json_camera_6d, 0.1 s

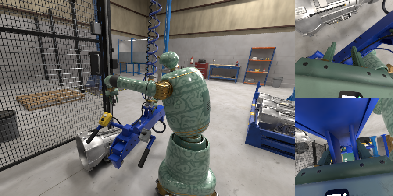R 20 157 1473, -40 76 -52, 90 20 -40, 64. L -313 37 1273, 13 89 43, 96 -22 18, 45. Base. Camera 1160, 3 -96 -29
{"right": {"position": [0.020, 0.157, 1.473], "rotation": [0.197, 0.624, 0.756, 0.897, 0.196, -0.396], "gripper": 0.064}, "left": {"position": [-0.313, 0.037, 1.273], "rotation": [-0.252, -0.391, 0.885, 0.960, -0.220, 0.176], "gripper": 0.045}, "base": [0.000, 0.000, 0.000]}

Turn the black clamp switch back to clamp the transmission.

{"right": {"position": [0.014, 0.151, 1.474], "rotation": [0.233, 0.635, 0.737, 0.872, 0.199, -0.447], "gripper": 0.054}, "left": {"position": [-0.314, 0.037, 1.272], "rotation": [-0.252, -0.392, 0.885, 0.959, -0.221, 0.175], "gripper": 0.045}, "base": [0.011, 0.004, 0.000]}
